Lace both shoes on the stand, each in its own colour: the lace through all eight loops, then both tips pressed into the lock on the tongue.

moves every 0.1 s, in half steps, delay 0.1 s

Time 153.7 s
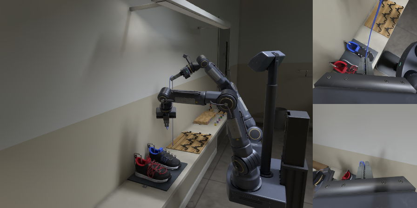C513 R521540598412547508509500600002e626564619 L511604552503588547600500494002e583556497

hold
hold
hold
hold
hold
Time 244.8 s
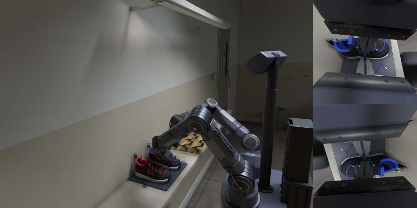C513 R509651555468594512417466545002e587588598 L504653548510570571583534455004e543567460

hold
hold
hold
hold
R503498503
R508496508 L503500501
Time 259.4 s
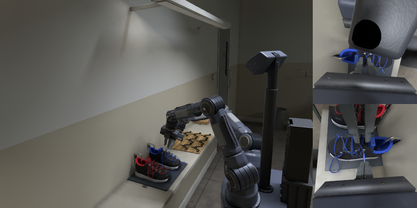C513 R514656584450582472418466547002e617606629 L511643569483594529585529456012e565561493

R518482516528514484500e486446469 L505472496514504483500
R521478517528514484500e486452467 L504472494514504483500
R523472518528516484500e489452465 L504472494514504483500
R528466519528516484500 L505472496514504483500
R529460516528514484500 L505470496513502484500
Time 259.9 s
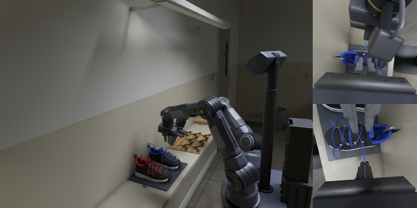C513 R520650589462592500420467549002e614591620 L512636568499591541587521456012e559560485

R529454518528514484500 L504470494513502484500
R531448515528514484500 L502470495514504483500
R533444512528514484500 L500470496514504483500
R537438515524514485500 L500468496514504483500
R543434523519510489500e515474480 L502464495516504482500
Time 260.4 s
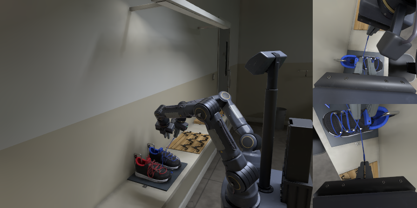C513 R528636593478593528421466551002e612579609 L512628567514584552589512455012e555561479

R548434536512506493500 L500462496517504479500
R553436547 L498460496517504479500
R553438547 L498462496515504480500
R549444542 L498468496513504484500
R538458533 L499476498510504487500
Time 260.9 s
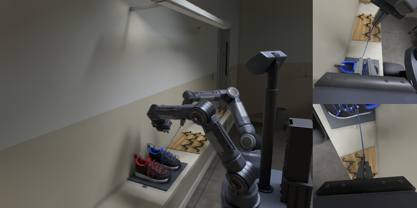C513 R541619604483592536422466552002e624571605 L512618566531572562588503453012e549563475

R525472522 L499484498508502492500
R510486509496498502500 L499492498505500496503
R498498494489496505500 L503498501
R488508483481496506500e499514518 L506502504
R482514477472494510500 L507504506
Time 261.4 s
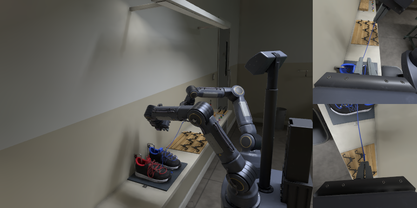C513 R544615607481593530421467552002e632569604 L511615567535567565588500452012e547565475

R476516475465492511500 L506506508500500500503
R477516473465492511500 L508506508
R477516471466492512500 L508506508
R477516471466492512500 L508506508
R477516471465492511500 L506508508e501500513
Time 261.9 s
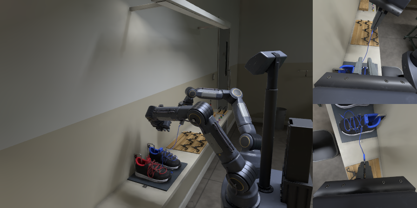C513 R538620600470595499420476556002e632574611 L513617569535567565588500452015e547565476

R477514471465492511500e491544539 L505508507e501500513
R476516469464492513500 L507506506
R476516469466490512500 L507504506
R476516469465490511500 L508504508
R477514471465492511500 L505506507
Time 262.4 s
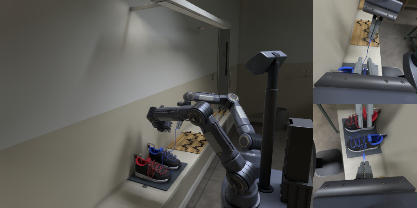C513 R531624593462586466418485555002e630586620 L514619572535567565588500452015e547565478

R477514471466492512500 L505506507
R476516469466492512500 L505506507
R476516469465492511500 L508506508
R476516469465492511500 L508506508
R477514471466492512500 L505506507
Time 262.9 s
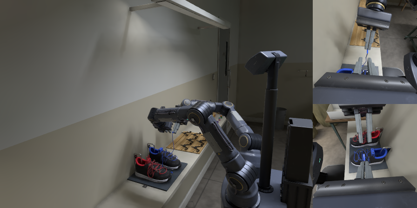C513 R523629585458566438415494552002e626601629 L515621574535567565588500452015e547565479

R476514469466492512500e476584521 L505506507
R480510474471494508500 L506504504
R488506481481496506500 L505502502
R494502487489498505500
L502500499
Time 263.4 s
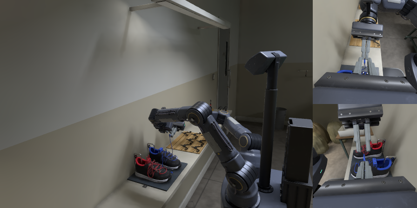C513 R518632579457544421412499548002e620619633 L516623576535567565588500452015e547566480

hold
hold
hold
hold
hold
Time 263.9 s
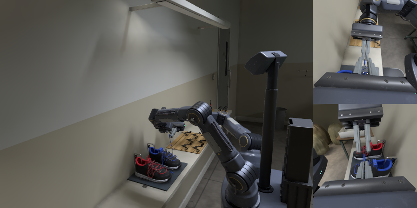C513 R518632579457543421412500548002e620621634 L516623576535567565588500452015e547566481

hold
L504514500
L505530502
L504528498
L500516496
hold
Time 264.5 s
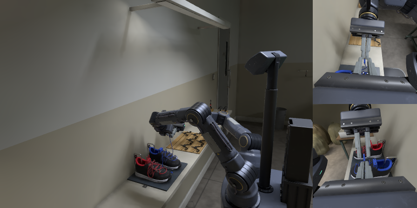C513 R518632579457543421412500548002e620621634 L517628577535567565588500452015e546567481

hold
L501498497500500500485
hold
hold
hold
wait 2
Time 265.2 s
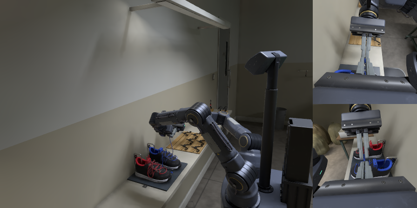C513 R518632579457543421412500548002e620621634 L517628576535567565588500452004e546567481

R501498497500500500510
hold
hold
hold
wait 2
R503500501
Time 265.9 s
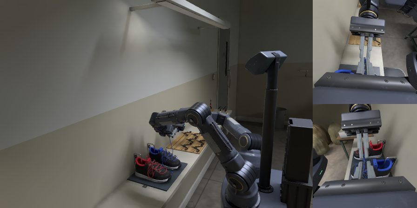C513 R518632579457543421412500548012e620621634 L517628576535567565588500452004e546567481

R507498512
R515496524502500499518 L501500497
R518498531506500499500 L494502492498500501500
R518504531509500500500 L485504485496496502500
R513506525509500500500 L485504485487488501500
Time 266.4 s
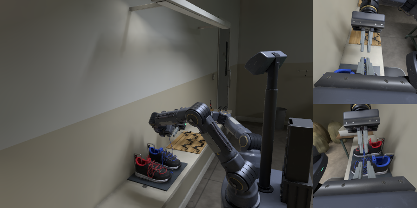C513 R521632585457545422412499548017e623620634 L516629575535568565588500453004e545567481

R508506514509500500500 L488502488479480502500
R505504511509500500500 L490502491475476502500
R504504509506500499500 L490506491475476502500
R501504508506500499500 L491508493475476502500
R501504506507502501500 L491506493477476501500
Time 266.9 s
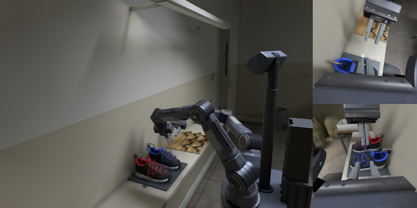C513 R522634589457551425412495548030e625618634 L512631573522581555596493472004e550565484

R499504503507502501500 L491506493477476501500
R496506502506500499500 L491508493475476502500
R493504499506500499500 L489510496475476502500
R492504497509500500500 L488512497475476502500
R491504495509500500500 L489510496475476502500
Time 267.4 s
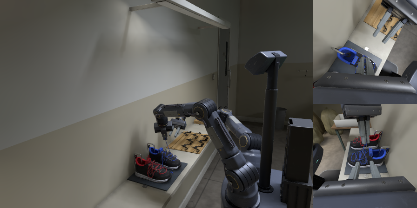C513 R521636590456555429413492548030e624616634 L509633572510592538600491496004e555564491

R491504495506500499500 L490510498474476500500
R491504493506502499500 L489512500474476500500
R487506490507502501500 L488514498475476502500
R486506487507500501500 L488516498477476501500
R486504487506500499500 L487516499477476501500
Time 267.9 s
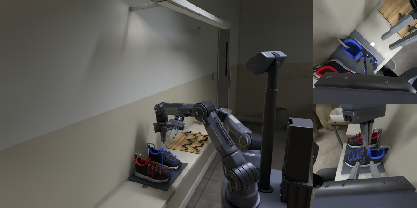C513 R518638589456560433413489548030e622614632 L506637572502599516598495521004e557569504

R484504487506500499500 L489516500477480501500
R486504487506500499500 L491512500481484502500
R487504486506500499500 L491512500489488500500
R487502486504500500500e483504496 L491510500
R492500491 L495506498
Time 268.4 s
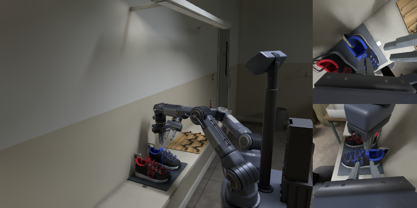C513 R514639586456564436413487547030e617612631 L502641573500600500593500537004e556578515

L499502498500500500500
hold
hold
L501502497
L501506497
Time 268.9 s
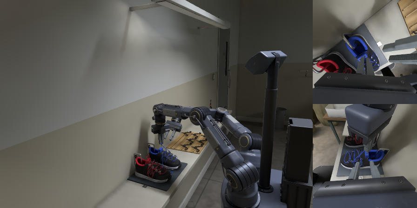C513 R513639586456564437413486547030e616613631 L502642573500600500593500537004e555579515

L501508497e504508509
L501508497e504508509
L501510497e500506504
L501512497e497504503
L501514497e497504503
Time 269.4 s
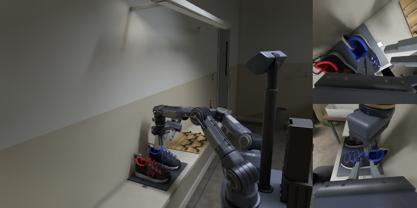C513 R513639586456564437413486547030e616613631 L502644573500600500593500537004e556580516

L501516497e497504503
L501514497e497506503
L501516497e497506503
L501520497498500501500
R501498497 L501516497
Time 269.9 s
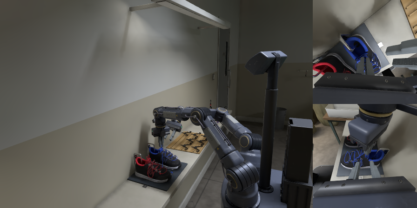C513 R513639586456564437413486547030e616613631 L502647573500600500593500537004e556580517

hold
hold
L501508497
L501502497
L501500497
L501498497500500500510
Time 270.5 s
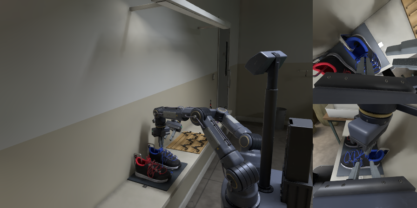C513 R513639586456564436413486547030e616613631 L502647573500600499593501537004e556580517

L501496497500500500506
hold
hold
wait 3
L500492496
L502482495
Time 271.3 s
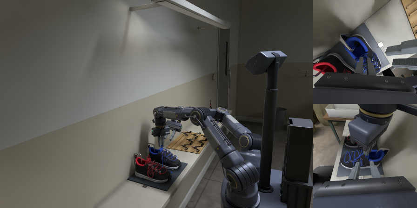C513 R513639586456564437413486547030e616613631 L502646574500600499593501537010e556580517

L501470497
R501496497500500500484 L502462495503500501505
R503488497 L511464476512504503500
R506474493501500497500 L521468452522510506500
R510452487500500496500 L529482431525512507500
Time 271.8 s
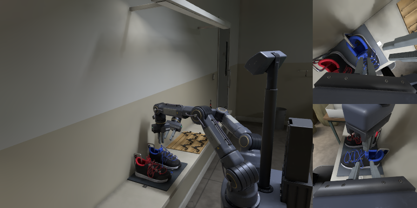C513 R513638586456563436413487547030e616612630 L503639572499600503593500536010e558575513

R507434482499500494500 L535502420523512508500
R504434474499502492500 L536522417522510506500
R501444467499500492500 L535536420519508505500
R497454462499500492500 L533550425518508505500
R493462459498500494500 L530558433518510505500
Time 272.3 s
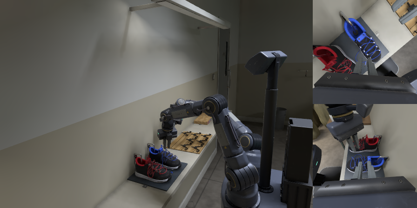C513 R514624580460566436412492547014e614603626 L511641552494597525597499526015e566558485

R492472456498500494500 L524568446518508505500
R490476452499500494500 L520578456515506504500
R489480455499500494500e472492481 L513574470510504502500
R489486459498500496500 L507568482505502502500
R492492471 L505550491
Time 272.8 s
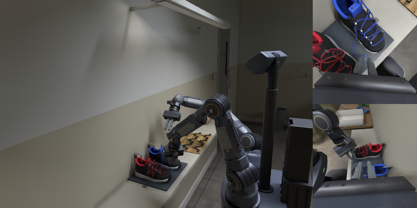C513 R512616569464567435412498547014e607598621 L517660539492592539598500519015e563556472

R497494482499500498500 L503530497
L504512498
hold
hold
R501500497
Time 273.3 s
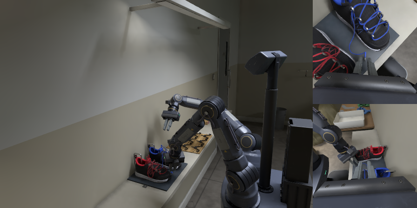C513 R510615565465567435412500547014e604597619 L517668538492591540598501519015e559558474

hold
hold
L500500500
hold
L500498500
hold
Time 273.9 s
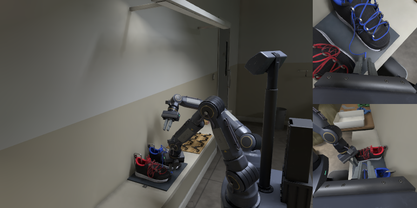C513 R510615565465567435412500547014e604597619 L517668538492591540598501519015e559558474

L502498499
hold
L502506499
L503518501500502500500
L504526500
L504528500e481512517
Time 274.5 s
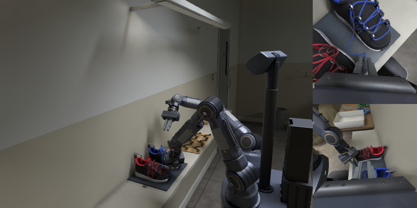C513 R510615565465567435412500547014e604597619 L517671538492591540598501518015e558559475

L503522501e485510515
L502516499e487508510
Le491506504
L502502499
L502500499
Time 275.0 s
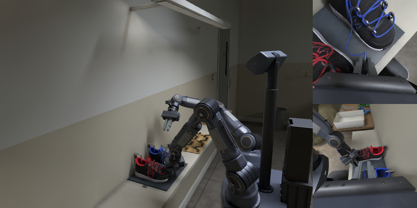C513 R510615565465567435412500547014e604597619 L517675538492591540598501518015e554561477

hold
L502500499502500499485
hold
L502500499500500500500
hold
hold
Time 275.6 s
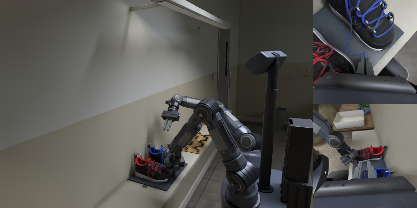C513 R510615564465567435412500547014e604597619 L518675538492591540598500518003e554561477

hold
R501500497 L499488498
R499502494 L499466498
R497506488 L501438502
R495508485 L498410505
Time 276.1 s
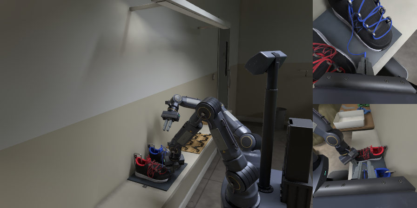C513 R510616564465567435412500547014e604597619 L517671538492591540598500518002e556560476

R495510485 L492404508504504498500e541482469
R495510485 L491416508510510498500e519490468
R494510487 L490436511518516497500e498498464
R495506489 L490448511524522496500
R498506490 L490458511529524496500
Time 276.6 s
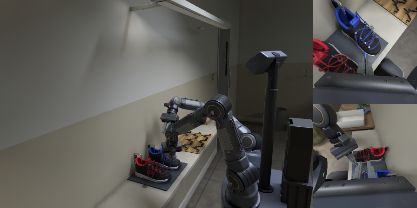C513 R508619560465567435412500547014e602598618 L515650541498587549600497509002e564556467

R498504490 L490460511529524496500
R498506490 L488462512529524496500
R498506490 L487464514529526496500
R498506490 L487468514529526496500
R497506493 L486470517529524496500
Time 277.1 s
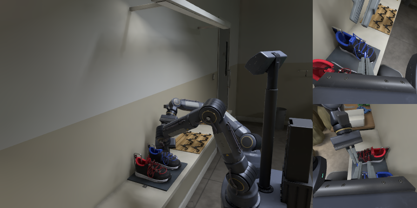C513 R507620558465567435412500547014e601599618 L511639545515571569599494484002e557559461

R497504493 L484470518529524496500
R499504492 L484472518528524494500
R498506490 L482476519528524494500
R498506490 L481476521529526496500
R499504492 L482480519524522496500
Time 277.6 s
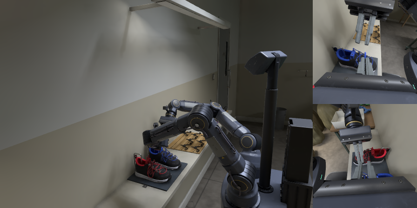C513 R505622556465567435412500547014e599599617 L506632550535550579592497461002e545565464

R499502494 L490488513516514497500
L496494506508506499500
L501496502504502500500
hold
hold
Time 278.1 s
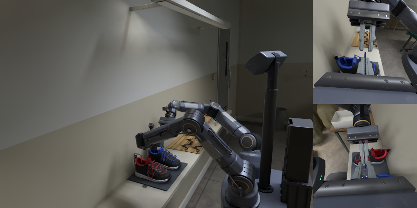C513 R505623555465567435412500547014e599599617 L504630552544540580588500452002e537571466

hold
hold
hold
R503498501
L503500501
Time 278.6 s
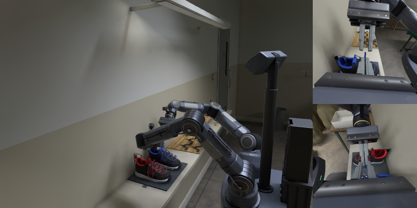C513 R505623555465567435412500547014e599599617 L504630552544541580588500452002e537571466

hold
hold
hold
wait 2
R504516498
R503530497
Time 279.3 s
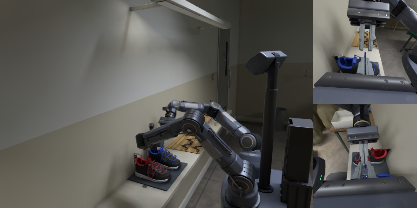C513 R505623555465567435412500547014e599599617 L504630553544541580588500452002e537571466

R502528499 L502498499
R503514503
R505506502
hold
R502498499
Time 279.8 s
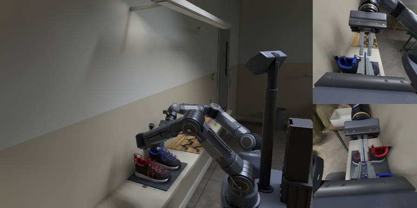C513 R505629555465567435412500547014e599601618 L504630553544541580588500452002e537571466

R502498499500500500486
hold
hold
R502498499
hold
hold
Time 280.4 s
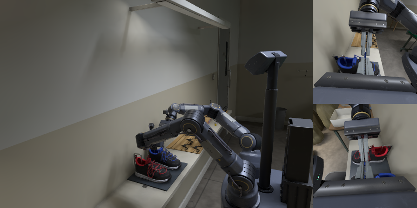C513 R505629555465567435412500547004e599601618 L504630553544541580588500452002e537571466

L504498498500500500510
hold
hold
hold
L501498497
L494496487
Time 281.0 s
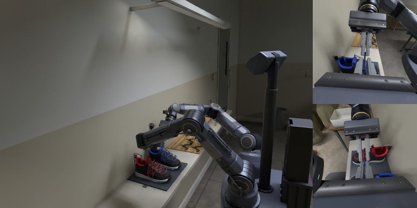C513 R505628555465567435412500547004e599601618 L504630553544541580588500452012e537571466

L486496473498500501518
R504502509502502499500 L483502466495500504500
R503504518504504498500 L483506466495500509500
R503504518507512491500 L487506475495500509500
R501504513513520484500e497474484 L490506482494498507500
